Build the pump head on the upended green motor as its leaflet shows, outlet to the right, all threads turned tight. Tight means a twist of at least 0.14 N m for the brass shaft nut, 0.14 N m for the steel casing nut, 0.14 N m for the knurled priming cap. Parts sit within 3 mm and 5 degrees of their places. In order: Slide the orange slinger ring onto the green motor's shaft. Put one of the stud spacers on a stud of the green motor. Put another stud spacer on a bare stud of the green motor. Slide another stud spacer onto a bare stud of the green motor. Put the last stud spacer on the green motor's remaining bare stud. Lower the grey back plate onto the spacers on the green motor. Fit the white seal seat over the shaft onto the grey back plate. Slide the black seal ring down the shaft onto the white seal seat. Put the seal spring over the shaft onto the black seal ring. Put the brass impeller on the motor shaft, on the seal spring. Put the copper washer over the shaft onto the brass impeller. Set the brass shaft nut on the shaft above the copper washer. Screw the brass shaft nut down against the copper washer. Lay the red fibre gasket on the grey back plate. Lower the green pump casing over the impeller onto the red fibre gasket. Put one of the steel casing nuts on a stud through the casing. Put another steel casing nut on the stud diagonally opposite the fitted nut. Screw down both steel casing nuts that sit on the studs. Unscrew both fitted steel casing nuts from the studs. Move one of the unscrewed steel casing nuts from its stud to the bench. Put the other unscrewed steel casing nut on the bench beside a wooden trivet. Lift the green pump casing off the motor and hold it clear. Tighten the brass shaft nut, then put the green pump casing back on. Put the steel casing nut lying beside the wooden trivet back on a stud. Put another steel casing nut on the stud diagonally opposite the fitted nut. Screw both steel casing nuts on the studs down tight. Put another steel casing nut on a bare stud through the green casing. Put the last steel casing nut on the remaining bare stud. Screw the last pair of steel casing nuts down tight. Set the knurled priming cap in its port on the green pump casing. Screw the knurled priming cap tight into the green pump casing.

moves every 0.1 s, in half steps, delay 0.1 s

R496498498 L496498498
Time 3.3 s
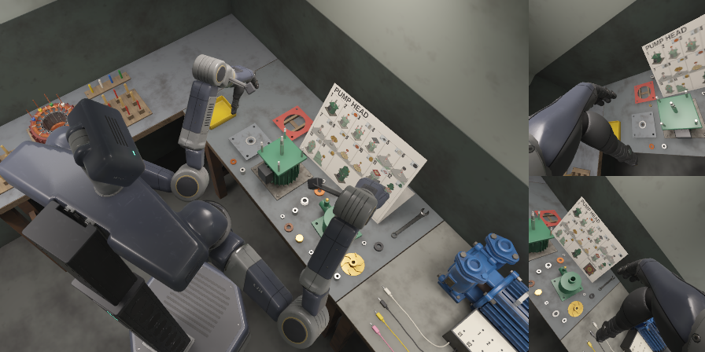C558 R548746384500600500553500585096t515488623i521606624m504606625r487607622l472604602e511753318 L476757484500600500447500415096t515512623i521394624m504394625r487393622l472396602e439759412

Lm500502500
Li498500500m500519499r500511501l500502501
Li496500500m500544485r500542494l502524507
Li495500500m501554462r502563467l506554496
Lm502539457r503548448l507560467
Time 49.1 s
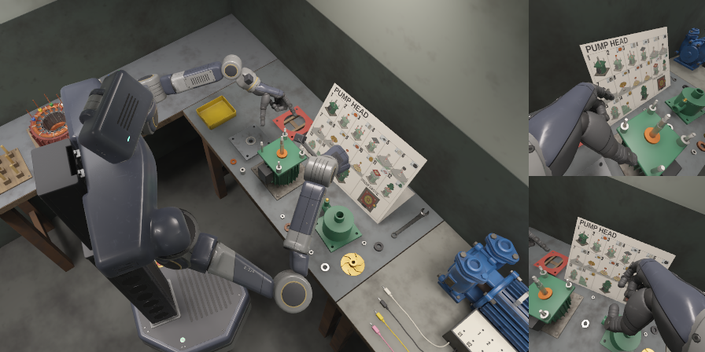C558 R534784442477593530577498563019t517523606i517570608m506543574r490540566l479539559e507770340 L500808504521577440406499466071t515512623i515394624m507456574r490460566l478461559e389790522

B501482555
B501480561
B501478566
B501476571
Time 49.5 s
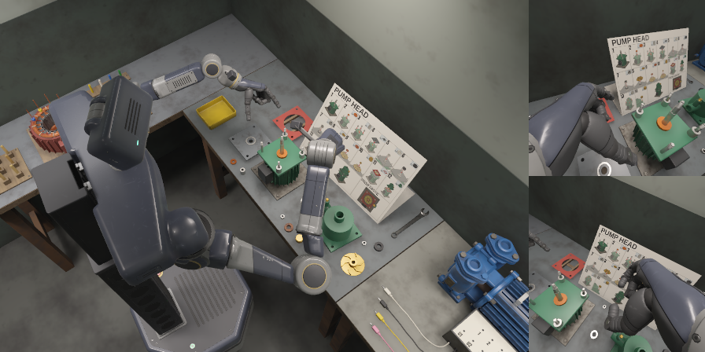C558 R529784457473593526566498575019t517523606i517570608m506543574r490540566l479539559e519770352 L486808512530577445413499451071t515512623i515394624m507456574r490460566l478461559e374790512

B501475575
B502474578
B502473580
B502473582
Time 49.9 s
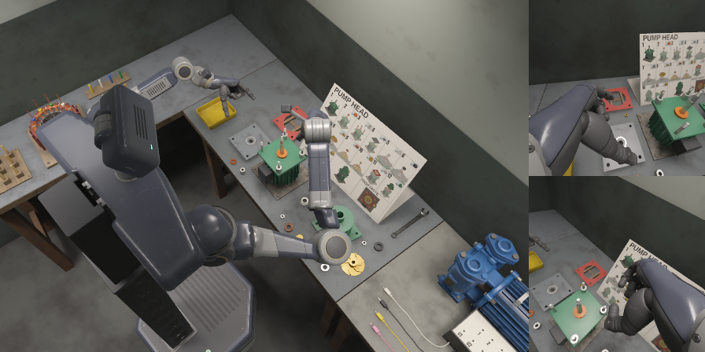C558 R519784475468593519547498588019t517523606i517570608m506543574r490540566l479539559e533770370 L465808519542577453426500433071t515512623i515394624m507456574r490460566l478461559e355790494

B502473583
B502472582
B502473581
B502474579
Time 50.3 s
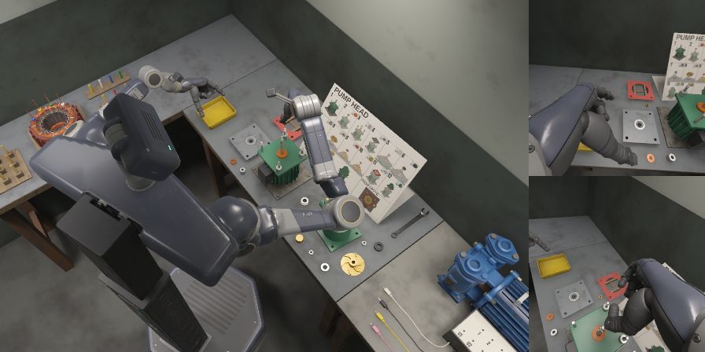C558 R504784492464593510524498597019t517523606i517570608m506543574r490540566l479539559e543770394 L440808521553577465445500417071t515512623i515394624m507456574r490460566l478461559e340790469

B502475577
B501475573
B501477569
B501479564
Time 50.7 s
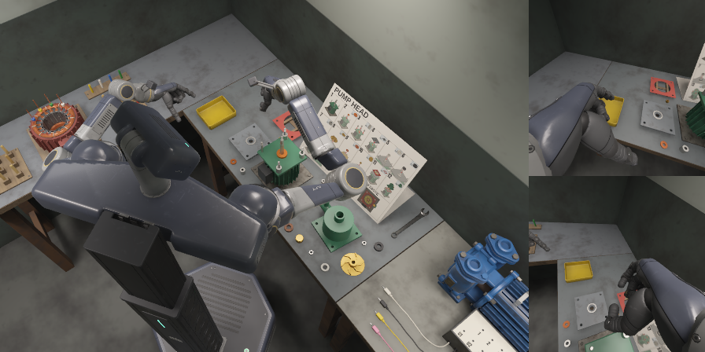C558 R486784504463593502501498600019t517523606i517570608m506543574r490540566l479539559e546770418 L417808518559577478466500406071t515512623i515394624m507456574r490460566l478461559e332790444

B501481558
B501482552
B501485545
B500488538
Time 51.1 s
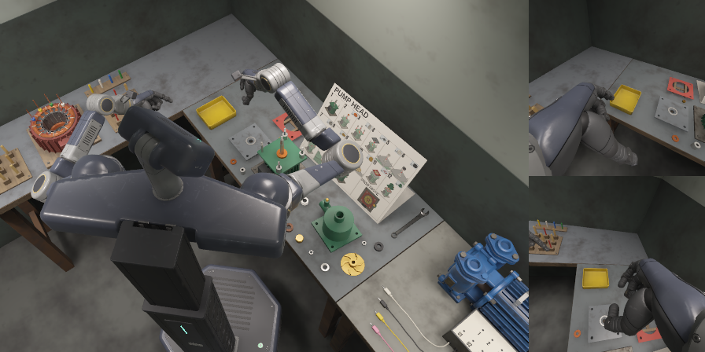C558 R470784510463593495483498598019t517523606i517570608m506543574r490540566l479539559e545770436 L400808511562577489483500401071t515512623i515394624m507456574r490460566l478461559e329790423

B500490530
B500492522
B500495514
B500498506
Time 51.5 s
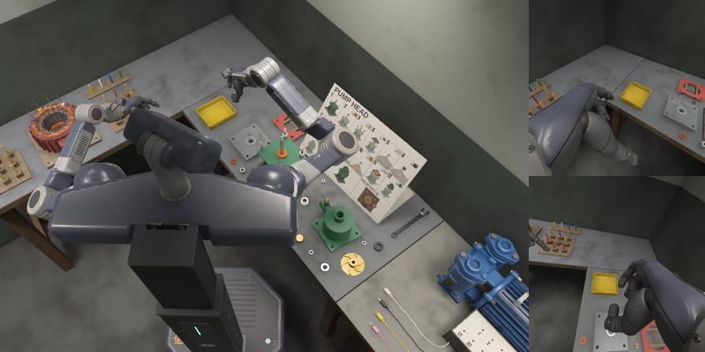C558 R462784512463593491473498596019t517523606i517570608m506543574r490540566l479539559e544770446 L392808506563577495493500400071t515512623i515394624m507456574r490460566l478461559e330790412

hold
hold
hold
hold
